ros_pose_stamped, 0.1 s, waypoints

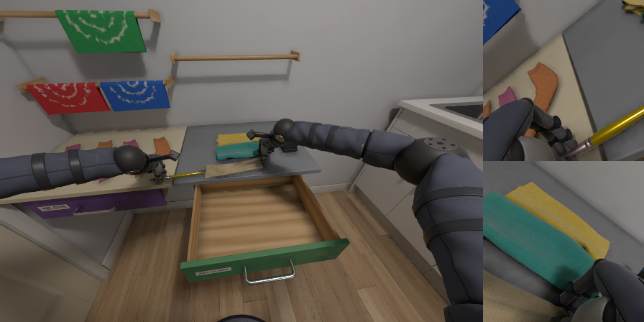R 686 -89 821, -1 8 -100, 99 15 0, 0, tips 15 38 125, 25 50 125, 6 47 125, -10 41 60, -21 40 54. L 576 305 822, 10 4 -99, -95 -28 -11, 5, tips 15 -36 126, 24 -56 126, 6 -56 126, -10 -43 56, -22 -42 51. Base. Head 0 39. Camera 136 0 1256, 78 0 -63, 0 -100 0
right_pose: {position: {x: 0.6864, y: -0.0890, z: 0.8206}, orientation: {x: -0.650, y: -0.759, z: -0.028, w: 0.031}}
right_gripper: {position: 0.0000}
right_thumb: {thumb_x: 0.0149, thumb_y: 0.0385, thumb_z: 0.1247}
right_index: {index_x: 0.0245, index_y: 0.0496, index_z: 0.1254}
right_middle: {middle_x: 0.0063, middle_y: 0.0468, middle_z: 0.1248}
right_ring: {ring_x: -0.0101, ring_y: 0.0413, ring_z: 0.0602}
right_little: {little_x: -0.0213, little_y: 0.0401, little_z: 0.0544}
left_pose: {position: {x: 0.5761, y: 0.3050, z: 0.8217}, orientation: {x: -0.800, y: 0.598, z: -0.028, w: 0.047}}
left_gripper: {position: 0.0053}
left_thumb: {thumb_x: 0.0150, thumb_y: -0.0356, thumb_z: 0.1255}
left_index: {index_x: 0.0243, index_y: -0.0558, index_z: 0.1263}
left_middle: {middle_x: 0.0062, middle_y: -0.0561, middle_z: 0.1257}
left_ring: {ring_x: -0.0100, ring_y: -0.0434, ring_z: 0.0557}
left_little: {little_x: -0.0221, little_y: -0.0421, little_z: 0.0507}
base: {forward: 0.0000, left: 0.0000, turn_left: 0.000}
head: {pan: -0.001, tilt: 0.681}

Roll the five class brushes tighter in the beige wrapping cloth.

right_pose: {position: {x: 0.6863, y: -0.0884, z: 0.8208}, orientation: {x: -0.650, y: -0.759, z: -0.028, w: 0.031}}
right_thumb: {thumb_x: 0.0151, thumb_y: 0.0448, thumb_z: 0.1237}
right_index: {index_x: 0.0228, index_y: 0.0461, index_z: 0.1247}
right_middle: {middle_x: 0.0062, middle_y: 0.0448, middle_z: 0.1238}
right_ring: {ring_x: -0.0103, ring_y: 0.0412, ring_z: 0.0595}
right_little: {little_x: -0.0209, little_y: 0.0401, little_z: 0.0544}
left_pose: {position: {x: 0.5773, y: 0.3006, z: 0.8216}, orientation: {x: -0.800, y: 0.598, z: -0.025, w: 0.045}}
left_gripper: {position: 0.0000}
left_thumb: {thumb_x: 0.0174, thumb_y: -0.0526, thumb_z: 0.1202}
left_index: {index_x: 0.0223, index_y: -0.0471, index_z: 0.1232}
left_middle: {middle_x: 0.0057, middle_y: -0.0493, middle_z: 0.1227}
left_ring: {ring_x: -0.0103, ring_y: -0.0428, ring_z: 0.0558}
left_little: {little_x: -0.0217, little_y: -0.0421, little_z: 0.0509}
base: {forward: -0.0005, left: 0.0000, turn_left: -0.001}
head: {pan: -0.013, tilt: 0.677}
